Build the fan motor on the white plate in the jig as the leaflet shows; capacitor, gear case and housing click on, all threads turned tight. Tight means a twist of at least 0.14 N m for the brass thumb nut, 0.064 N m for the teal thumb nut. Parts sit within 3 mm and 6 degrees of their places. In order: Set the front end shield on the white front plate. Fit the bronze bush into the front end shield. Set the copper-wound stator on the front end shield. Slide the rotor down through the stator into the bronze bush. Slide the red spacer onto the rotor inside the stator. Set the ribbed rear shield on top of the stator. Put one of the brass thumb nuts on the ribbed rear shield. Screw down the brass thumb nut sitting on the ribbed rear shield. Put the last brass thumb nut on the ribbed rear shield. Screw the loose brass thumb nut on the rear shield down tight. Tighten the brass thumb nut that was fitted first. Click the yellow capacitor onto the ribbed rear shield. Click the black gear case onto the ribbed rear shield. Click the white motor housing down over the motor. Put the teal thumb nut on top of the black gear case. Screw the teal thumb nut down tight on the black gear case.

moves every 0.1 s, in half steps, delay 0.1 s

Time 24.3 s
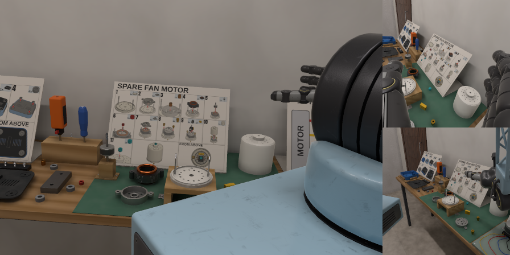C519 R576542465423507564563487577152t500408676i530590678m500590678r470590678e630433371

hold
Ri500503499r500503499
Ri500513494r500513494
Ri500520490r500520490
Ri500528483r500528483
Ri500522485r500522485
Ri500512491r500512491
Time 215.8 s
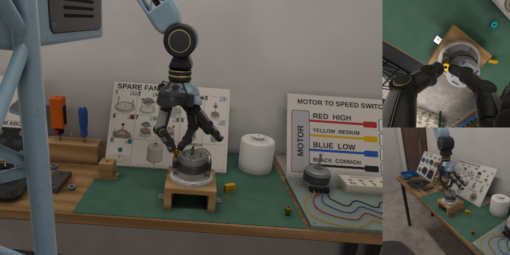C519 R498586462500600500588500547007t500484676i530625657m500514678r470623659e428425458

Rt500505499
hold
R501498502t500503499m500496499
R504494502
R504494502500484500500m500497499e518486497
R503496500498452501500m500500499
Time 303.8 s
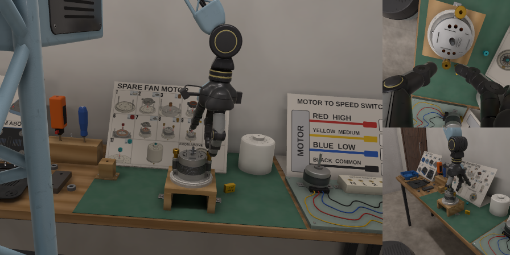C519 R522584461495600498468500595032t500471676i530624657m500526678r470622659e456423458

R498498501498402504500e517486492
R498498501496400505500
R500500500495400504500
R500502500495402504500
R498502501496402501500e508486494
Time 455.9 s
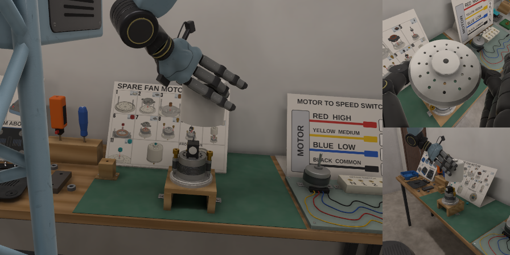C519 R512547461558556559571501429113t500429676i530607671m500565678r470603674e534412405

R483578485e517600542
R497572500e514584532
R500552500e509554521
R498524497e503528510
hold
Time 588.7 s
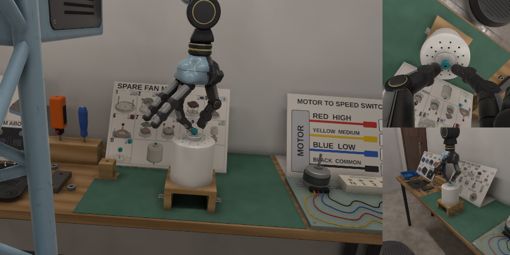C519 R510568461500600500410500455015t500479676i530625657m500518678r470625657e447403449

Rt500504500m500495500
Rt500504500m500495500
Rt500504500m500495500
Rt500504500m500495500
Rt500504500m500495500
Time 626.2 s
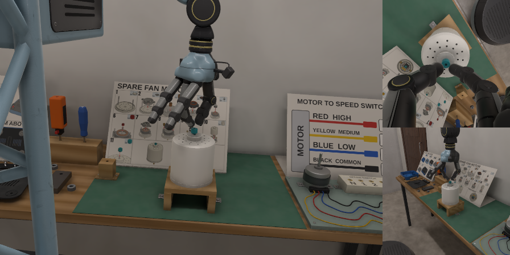C519 R510566462500600500421500439008t500483676i530624657m500515678r470624657e428416455

R500500500500580500500
R502500499500582500500e482518506
R501500502500582500500
R498502501500582500500
R500500500500582500500
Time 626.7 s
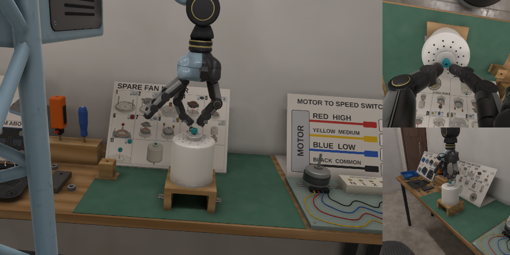C519 R510566462500600500400500510008t500483676i530624657m500515678r470624657e424421457

R502500499500582500500
R501500502500582500500
R500500503499582498500
R501500502499582498500
R502500499500582500500
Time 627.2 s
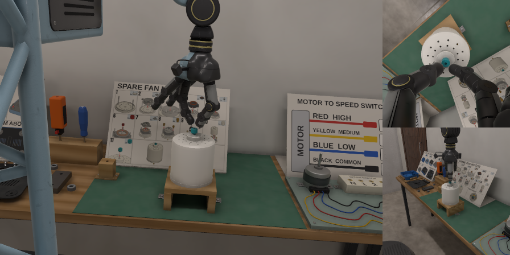C519 R510566462500600500435500576008t500483676i530624657m500515678r470624657e421424457

R502500499500582500500e490514503
R502500499500582500500
R500500500500582500500
R500498500500582500500
R502500499500582500500
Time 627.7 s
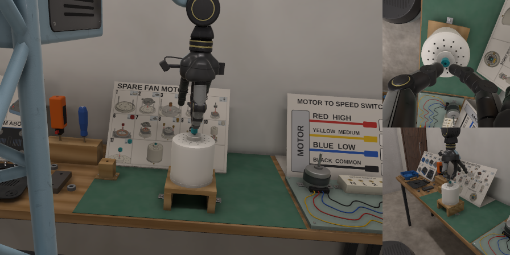C519 R510566462500600500505500600008t500483676i530624657m500515678r470624657e419426458

R502500499500582500500
R500500500500582500500
R501500502502582499500e487514503
R502500499499582498500
R500500497500582500500
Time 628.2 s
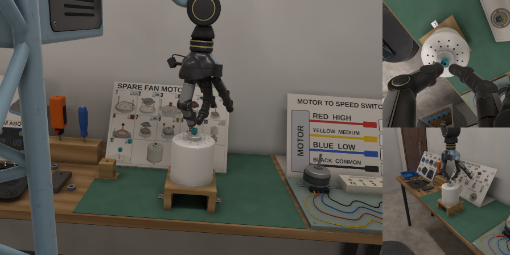C519 R511566462500600501573500569008t500483676i530624657m500515678r470624657e417429458

R502500499500582500500e487518503
R502500499500578500500e482526503
R498500501500550500500
R498500501500520500500
hold
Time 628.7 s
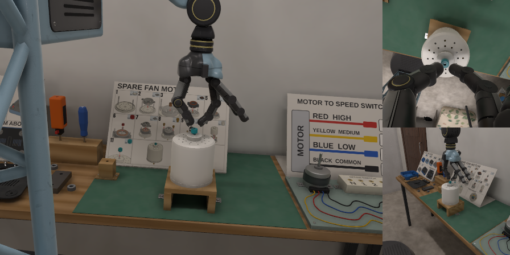C519 R510566462500600500599500515008t500483676i530624657m500515678r470624657e415433459

R502500499
hold
hold
Rt500501500m500499500
R500510500t500503499i500499501m500495498r500499501
R501520502500498500500t500501500i500501500m500499500r500501500
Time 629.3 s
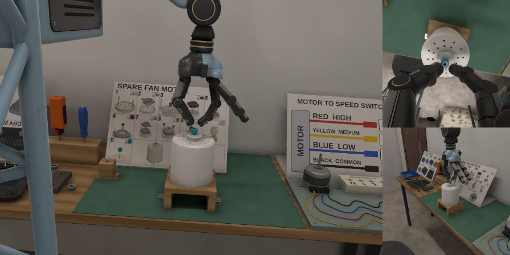C519 R511567462500600500599500514008t500483676i530624657m500514678r470624657e415433459

R503518500500478500500t500503499i500499501m500495498r500499501
R500510500500456500500t500509497i500494505m500488495r500494505
R498508501500444500500t500512495i500491507m500481491r500493506
R498506501500442500500t500498501i500503497m500504502r500502498
R500506500500442500500t500495503i500511491
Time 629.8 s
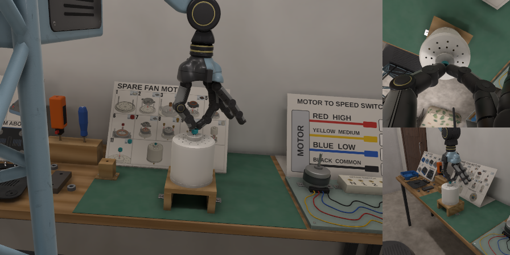C519 R511569462500600500590500544000t500489674i530614666m500508676r470620661e417434459

R500506500500442500500t500494503r500505496
R500506500500442500500t500494503
R500506500500442500500t500494503i500504496
R500506500500442500500i500502498
R500506500502442499500t500493503
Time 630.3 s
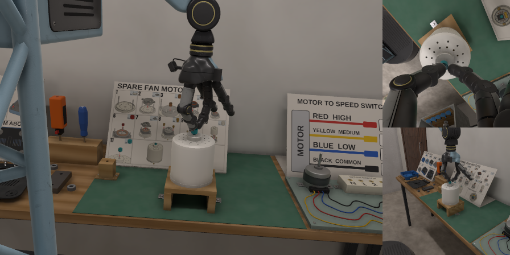C519 R511569462500600500555500583003t500487675i530623658m500513678r470625657e418432459

R500506500502442499500t500493503
R499506498500442500500
R499506498500442500500t500493503
R500504497500442500500t500492503
R500506497500444500500
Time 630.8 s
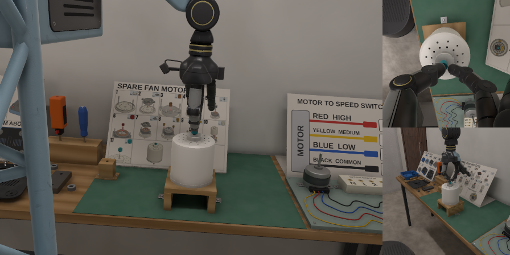C519 R510569463500600500505500600004t500486675i530623659m500513678r470625657e419430459

R502506499500444500500t500492503
R502506499500442500500
R500506497500442500500
R499504498500442500500t500494503
R497504500500442500500
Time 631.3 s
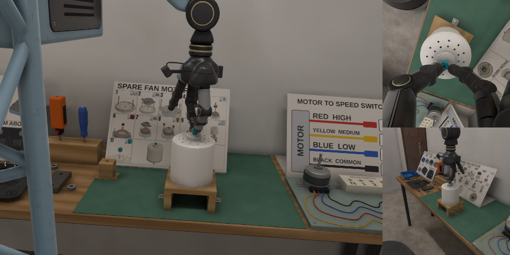C519 R510569462500600500455500589009t500481677i530623659m500513678r470625657e420428458

R500502500500442500500t500499501
R500502500501442502500t500504498
R500504500501444502500t500506497
R500504497500444500500t500506497
R499504498500444500500t500506498
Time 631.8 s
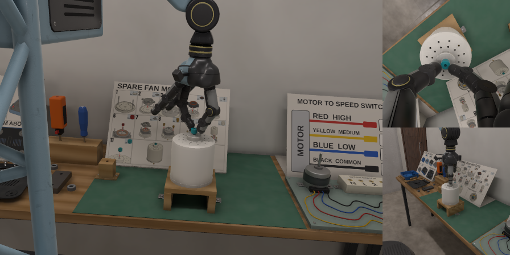C519 R510570462500600501416499554010t500481677i530623659m500514678r470625657e423426458

R499504498500444500500t500505498
R500504497500444500500t500505498i500501499m500496499r500499501
R500504497500442500500t500506498i500499501m500492497r500497503
R499506498500442500500t500505498i500497503m500491497r500495504
R500506497499444498500i500497503r500495504
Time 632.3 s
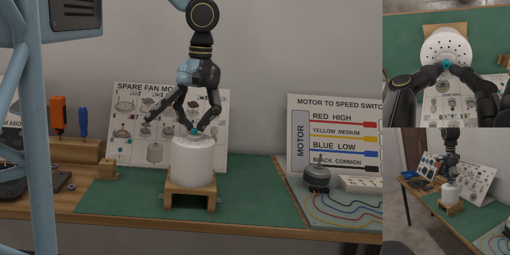C519 R510570462500600501400499504008t500483676i530622660m500514677r470623658e425423458

R500504497499444498500r500496503
R499504496498444501500r500495504
R502506496498444501500r500495504
R502506496500444500500i500501499m500493498
R502506496500444500500
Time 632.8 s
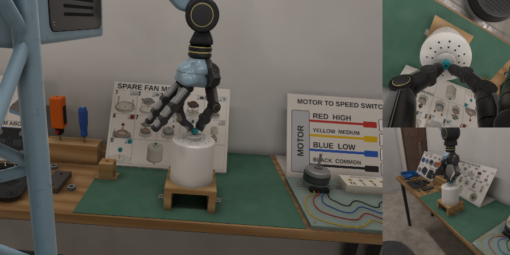C519 R510570462499600500409500458007t500483676i530617664m500514677r470616664e427422457

R502504496500442500500
R503504498500442500500
R503506498500444500500
R503506498500444500500
R503504498500444500500
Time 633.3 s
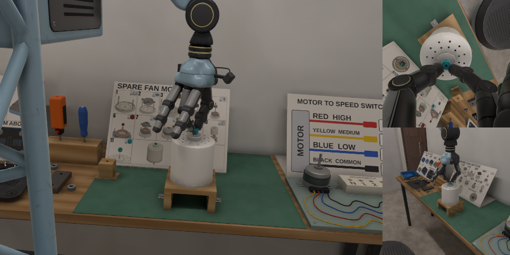C519 R510570462499600501443500418007t500483676i530615665m500514677r470614666e430419456

R504504499500444500500
R504506499500444500500
R504506499500444500500
R504506499502444499500
R504506499502442499500
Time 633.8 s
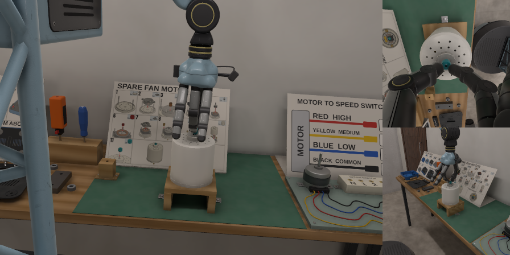C519 R510570462499600500497500400007t500483676i530615665m500514677r470614666e434415455

R504504499500442500500
R506504501500444500500
R506506501500444500500
R504506502500444500500
R504506502500444500500
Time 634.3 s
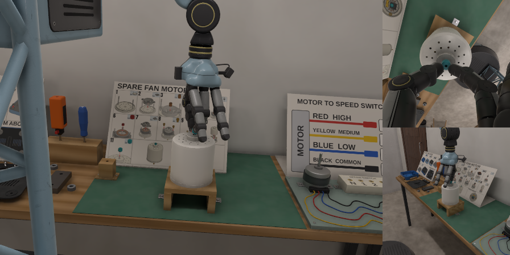C519 R510570461499600500548501412007t500483676i530615665m500514677r470614666e438412454

R504506502500444500500
R504504502500444500500
R504504505502444499500
R504506505502442499500
R502506503500452500500
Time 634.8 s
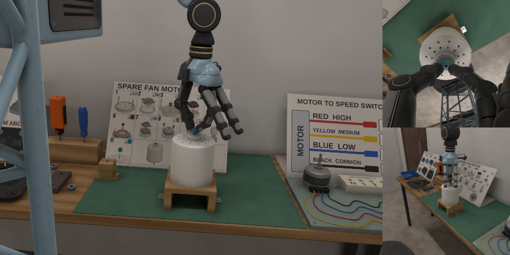C519 R510570461500600500585500448007t500483676i530615665m500514677r470614666e443408452

R502506503500474500500
hold
hold
R501488504m500494498
R500476507498506501500t500502499i500501499m500498499
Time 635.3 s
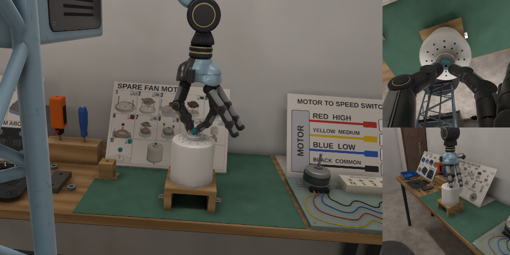C519 R511570461500600500593500464007t500483676i530615665m500513677r470614666e444406451

R499482506498538501500t500499500i500501500m500501500
R500494500500570500500i500505496m500504502r500505496e467520510
R500500500499586498500i500507494m500504502r500507494e457532516
R500500500499588498500i500507494r500508493
R500500500500586497500i500505495r500506495e470524510
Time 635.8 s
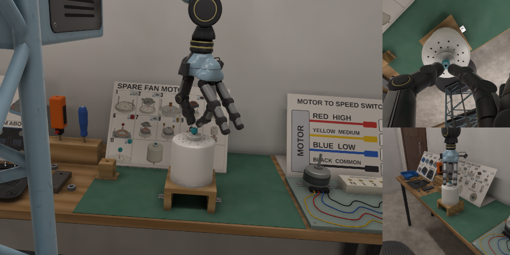C519 R511567462499600500564500423007t500483676i530619662m500514678r470619662e435410453

R502500499502586499500i500504496r500504497
R498500501500586500500
R499500498500586500500r500501499
R500500500499584498500e475522507
R498500501499584498500
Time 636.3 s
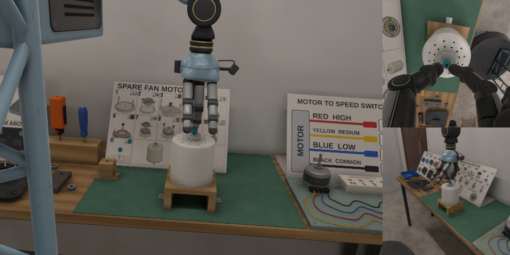C519 R510567462499600500490500401008t500483676i530624657m500514678r470624657e430415455

R498500501500584500500
R500500500500584500500
R502500499499582498500
R498500501499582498500
R498500501500582500500
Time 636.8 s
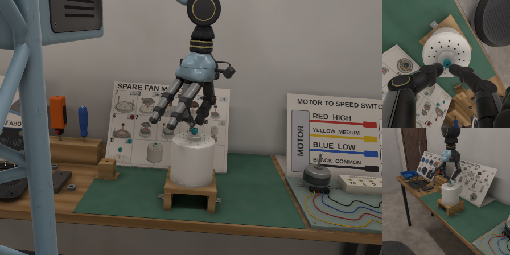C519 R510566462500600500423500436008t500483676i530624657m500514678r470625657e425420456

R500500500500582500500e486518505
R503500500500582500500
R498500501499582498500
R500500500499582498500
R500500500500582500500
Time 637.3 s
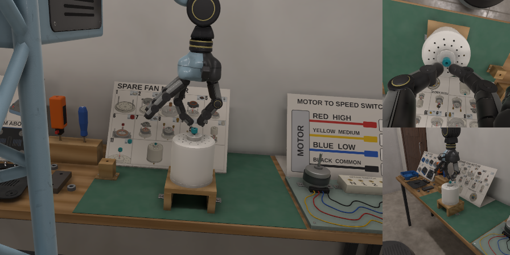C519 R510567463500600500400500507008t500483676i530624657m500514678r470625657e422423457

R501500502500582500500
R501500502500582500500
R500500500499582498500e487516503
R500500500499582498500
R500500500502582499500
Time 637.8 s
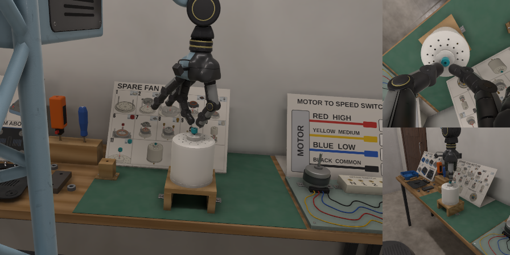C519 R510567463500600499433500574008t500483676i530624657m500514678r470625657e419427458

R503500500502582499500
R502500499500582500500
R501500502500582500500e492514503
R501500502500582500500
R500500500500582500500
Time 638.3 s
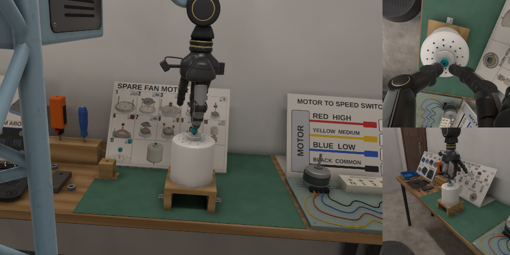C519 R510567463500600500502500600008t500483676i530624657m500514678r470625657e418429458

R502500499500582500500
R502500499500582500500
R502500499499582498500e491512502
R502500499499582498500
R500500500500582500500
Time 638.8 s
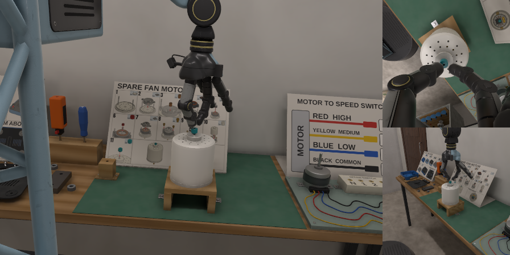C519 R511567463500600500571500571008t500483676i530624657m500514678r470625657e416432459

R500500500500582500500
R502500499500582500500e491510502
R499500498500558500500
R497500500500524500500
hold
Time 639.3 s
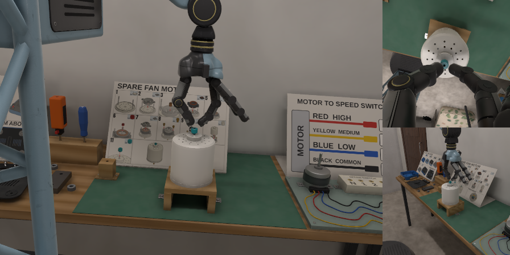C519 R511567463499600500599501514008t500483676i530624657m500514678r470625657e415433459

hold
R502502499t500501500m500499500
R503512498t500503499i500499501m500495498r500499501
R502518496500494500500t500499500i500501500m500499500r500500501
R502516499500472500500t500501500m500497499
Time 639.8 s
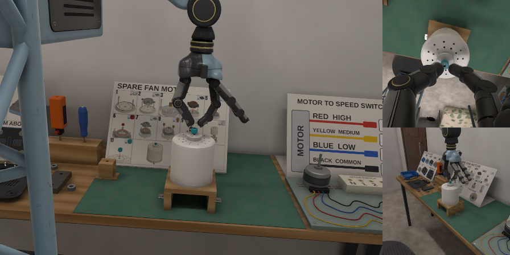C519 R511568462499600500599501515005t500484675i530624657m500512677r470625657e416434459

R500510500500452500500t500505498i500496504m500491497r500496504
R500508500500444500500t500510496i500493506m500484493r500493506
R500506500500442500500t500499501i500500499m500503501r500499500
R498504501500442500500t500497502i500503497m500506502r500503497
R498506501500442500500t500496503m500506502
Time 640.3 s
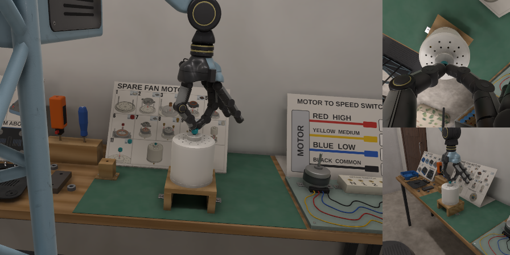C519 R511569462499600500586501551000t500488673i530620661m500508676r470620661e417434459

R500506500500442500500t500496503
R502506499500442500500t500495503
R502506499500442500500t500495503r500501499
R500506500501442502500t500494503
R500506500501442502500t500494503
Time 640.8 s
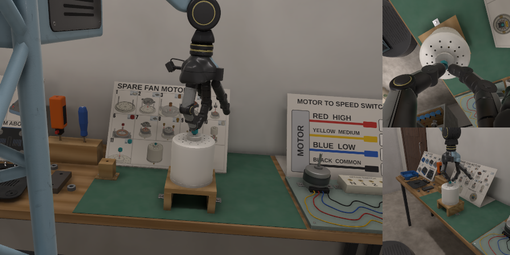C519 R511569463499600500544501590003t500487675i530625657m500513678r470624657e419431459

R500506497500442500500t500494503
R499506498502442499500t500494503
R499508498502442499500
R500506497500442500500t500493503
R502506499500442500500
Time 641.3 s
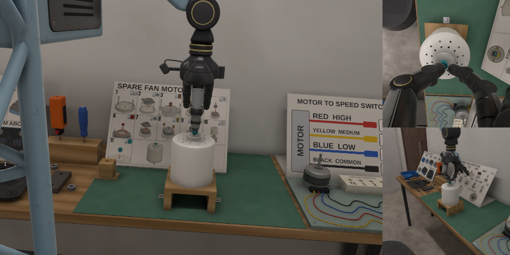C519 R510569463500600500492500600004t500486675i530625657m500513678r470625657e420429459

R502506499500442500500
R499506498500442500500t500493503
R499506498501442502500
R500502500501442502500
R500502500500444500500t500499500
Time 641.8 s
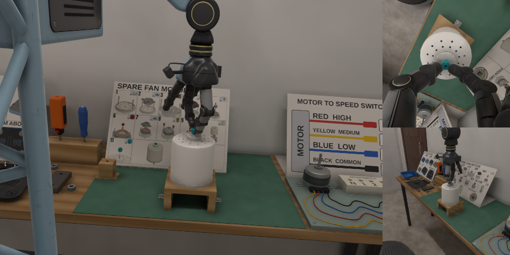C519 R510569462499600500443499582010t500480678i530625657m500513678r470625657e422426458

R499504498500444500500t500503499m500500501
R499504498500444500500t500505498
R500504497500444500500t500505498
R499504498500442500500t500505498
R499504498500442500500t500504498
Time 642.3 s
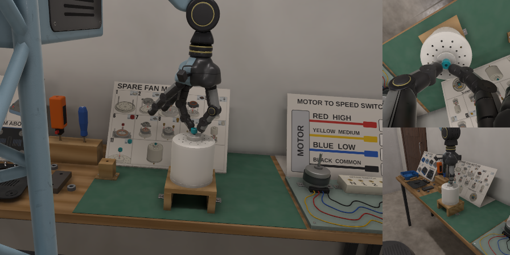C519 R510570462500600500409500542009t500482677i530625657m500514678r470625657e424424458

R499504498500444500500m500499500
R500506497498444501500t500504497
R500506497498444501500t500504498m500498500
R500504497500444500500t500504498
R502504496500442500500t500503499
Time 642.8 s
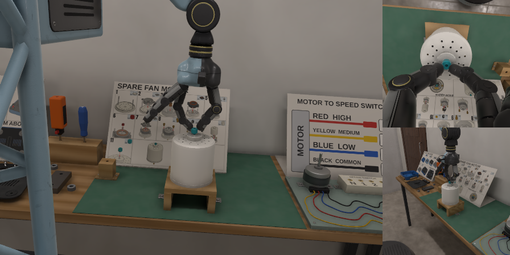C519 R510570462499600500400499491008t500484676i530625657m500515678r470625657e426422457

R502506496500442500500t500505498i500497503m500492497r500497503
R500506497500444500500i500493506r500494505
R500506497500444500500i500493506r500493506
R502504496500444500500i500494505r500493506
R503504498500444500500i500495503r500495504
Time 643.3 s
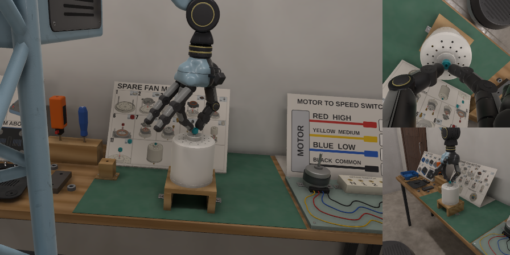C519 R510570462499600500419499442006t500484675i530619662m500514677r470619662e429419456

R503506498500444500500
R503506498500442500500i500498501
R503506498500442500500
R503504498500444500500
R504504499500444500500
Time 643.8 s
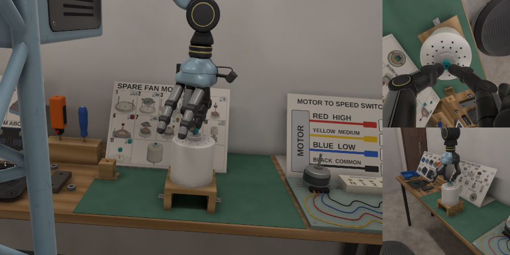C519 R510570462499600500459500409006t500484675i530615665m500514677r470615665e433416455

R504506499500444500500
R504506499500444500500
R504504499502444499500
R504504499502442499500
R504506499500442500500
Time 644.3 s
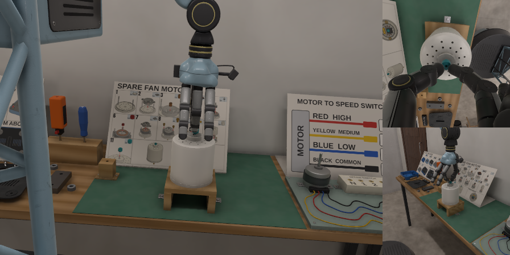C519 R510570462500600500511500401006t500484675i530614665m500514677r470615665e437412454

R506506501500444500500
R506504501500444500500
R504504502500444500500
R504506502500444500500
R504506502500444500500
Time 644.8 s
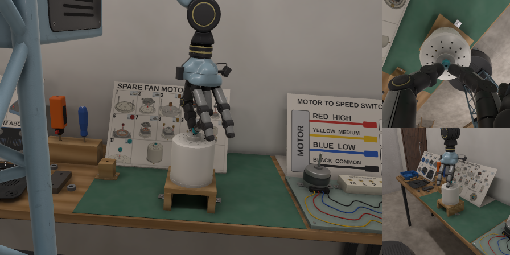C519 R510570461500600500559500419006t500484675i530614665m500514677r470615665e442409452

R504506502501444502500
R504504502501442502500
R502504503500442500500
R502506503500458500500
R501506504500482500500
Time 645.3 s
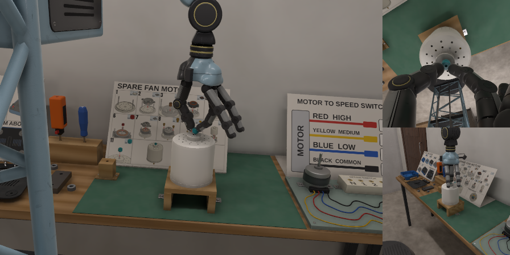C519 R511570461499600500592500460006t500484675i530614665m500513677r470615665e447405450

hold
hold
R500488503t500503499m500496499
R499478506502506499500t500501500m500499500
R501482504502536499500t500499500m500501500
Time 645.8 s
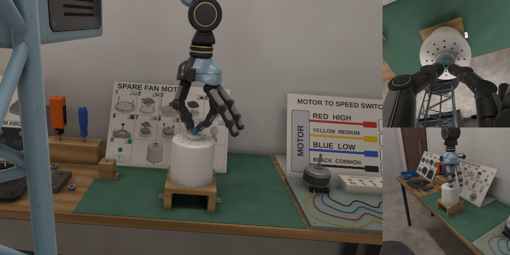C519 R511568462499600500593500463002t500485675i530614665m500511677r470615665e446403449

R500494500500570500500t500498501i500505497m500503501r500504497
R500500500499588498500t500498501i500507495m500503501r500507494
R500500500499588498500i500507494r500508494e455530517
R499498498500586500500i500505496r500506495e452534517
R499500498500586500500t500499500
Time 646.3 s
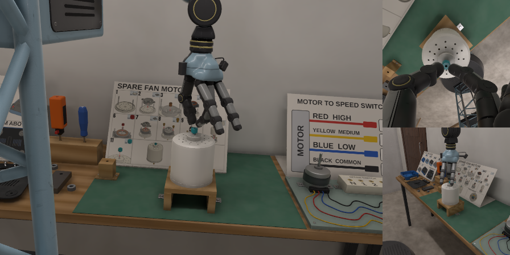C519 R511566462500600500557500418007t500484676i530621661m500514678r470621660e439407452

R500500500499586498500i500502498
R500500500499584498500r500501499
R497500500502584499500
R500500500502586499500
R500500500500586500500
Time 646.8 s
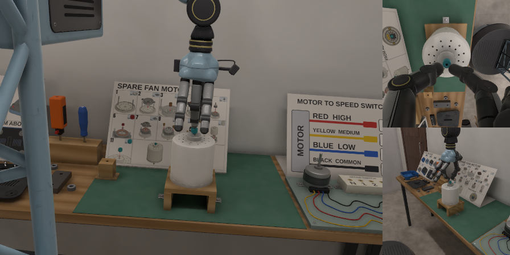C519 R510566462500600501474501403008t500483676i530624657m500514678r470624657e430414454

R498500501500584500500
R500500500499584498500
R500500500500584500500
R498502501500582500500e482520506
R501500502500582500500
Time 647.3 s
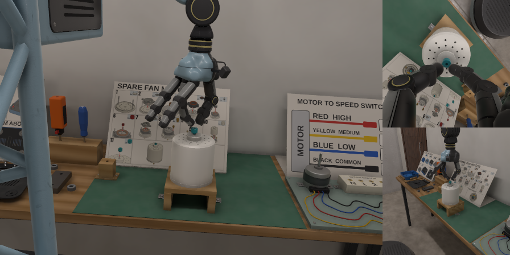C519 R510566462500600501414500450008t500483676i530624657m500514678r470624657e426418456

R501500502500582500500
R500500500500582500500
R500500500499582498500
R500500500500582500500
R498500501500582500500e488516504
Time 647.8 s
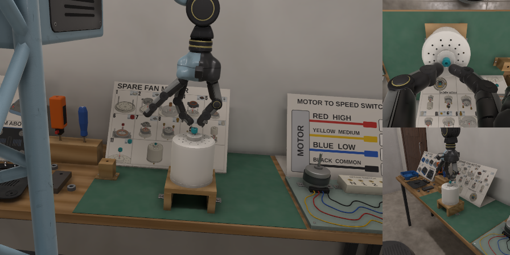C519 R510566463500600500403500523008t500483676i530624657m500514678r470624657e423422457

R503500500500582500500
R501500502500582500500
R500500500500582500500
R500500500500582500500
R501500502500582500500e487514503
